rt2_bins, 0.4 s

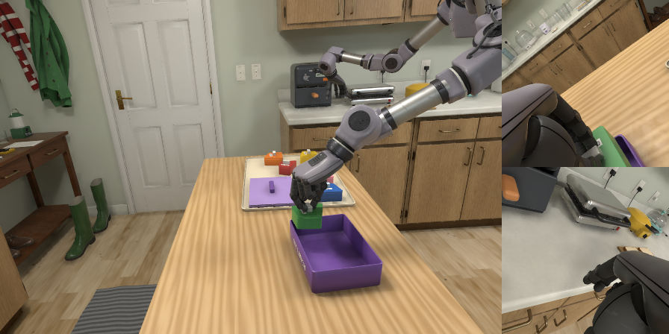R 585 -422 179, 5 -2 -100, -32 -95 0, 96, tips 15 -12 123, 26 105 124, 5 106 125, -16 106 122, -40 102 103. L 348 732 115, 5 4 -100, -83 -56 -7, 6, tips 16 -32 124, 21 -53 125, 5 -53 125, -12 -43 56, -28 -40 51. Base. Camera 130 1378 475, 46 -81 -36, -88 -47 -6

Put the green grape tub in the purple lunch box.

0 128 128 128 128 128 128 0 128 128 128 128 128 128 128 128 128 128 128 128 128 128 128 129 126 120 127 130 118 255 128 128 128 128 128 128 128 127 129 128 128 128 128 128 128 128 128 128
